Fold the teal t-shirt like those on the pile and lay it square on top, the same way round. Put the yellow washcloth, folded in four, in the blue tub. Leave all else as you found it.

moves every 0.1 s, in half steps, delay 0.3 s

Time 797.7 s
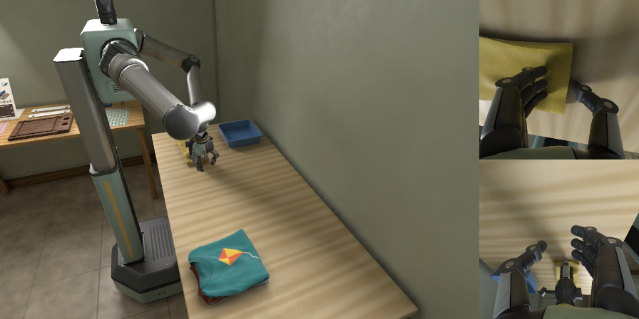C535 R460686507505598517406510467039t500471645i523527647m500527647r477528647e456590425 L439718565496599511534512407037t500528645i523473647m500473647r477473647e434602615

L497500503
hold
hold
Lr500499500
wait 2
L499500501
L497504503
L497506503
Lr500499500
Lt500501500
hold
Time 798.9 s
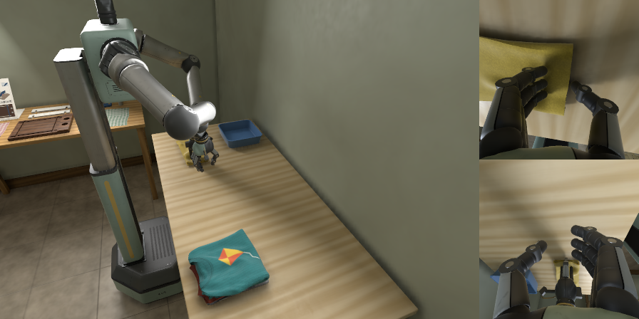C535 R460686507505598517406510467039t500471645i523527647m500527647r477528647e456590425 L439719565496599511534512407036t500528645i523473647m500473647r477473647e434603615

Lr500499500
Lt500502500m500499500
hold
Lr500499500
hold
Lt500499500m500499500
L499502501501500501500t500496499i500502500m500502500r500501500
L499504501503500500500t500492498i500504499m500504499r500503499
L499504501503500500500t500488497i500506499m500506499r500506499
Lt500489497i500507499m500507499r500507499
L497500500501500501500t500491498i500507499m500506499
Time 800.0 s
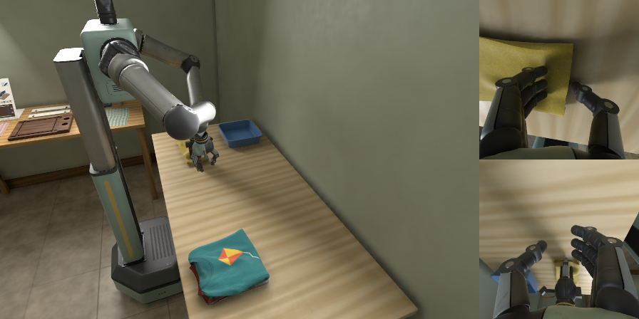C535 R460686507505598517406510467039t500471645i523527647m500527647r477528647e456590425 L439719565496599512534513407033t500526644i523474646m500474646r477474646e434603614

L497502500t500493498i500506499m500506499r500506499
L497504500503500500500t500494499i500506499m500506499r500505499
Lt500495499i500505499m500506499r500505499
L497502497
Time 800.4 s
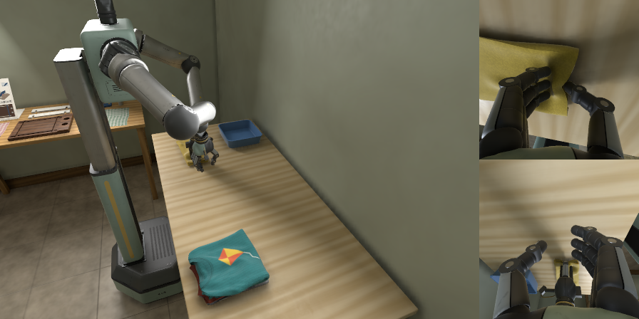C535 R460686507505599517406510467039t500471645i523527647m500527647r477528647e456590425 L439719565495599514534515407018t500515642i523480645m500480645r477480645e435603613

L497502497500500500500t500496499i500504499m500505499r500505500
L499502499501500501500t500496499m500505499
L497504500i500504500
L497504500503500500500t500496499m500505500r500504500
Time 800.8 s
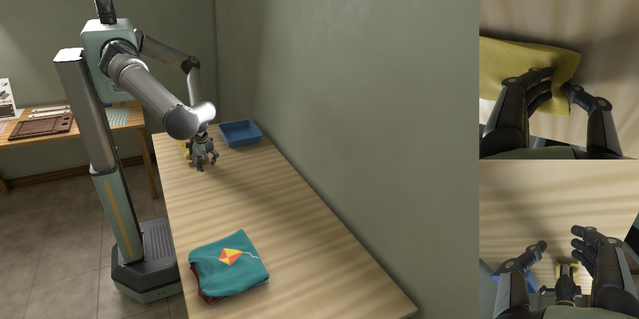C535 R460686507505598517406510467039t500471645i523527647m500527647r477528647e456590425 L439719565495599516534517407012t500512641i523484645m500482645r477483645e435603611

L497502497t500495499m500505500
Li500503500m500505500
L499504499500500500500t500494498i500504499m500506499r500504499
L497504500i500504499m500506499r500505499
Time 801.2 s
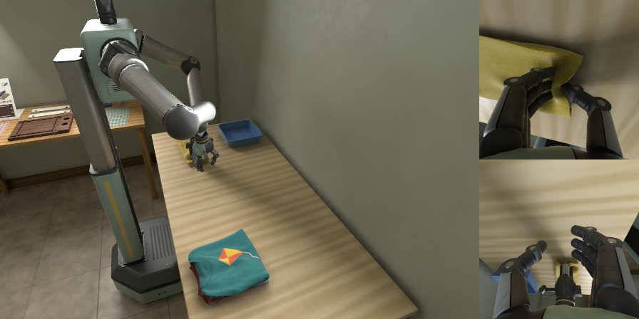C535 R460686507505598517406510467039t500471645i523527647m500527647r477528647e456590425 L439719565494598518534519408011t500512642i523486645m500483645r477485645e435604610

L497504500501500501500t500494498i500504499m500506499
hold
L497502497501500499500t500494498i500504499m500506499
R499498501 Lt500494498r500504499
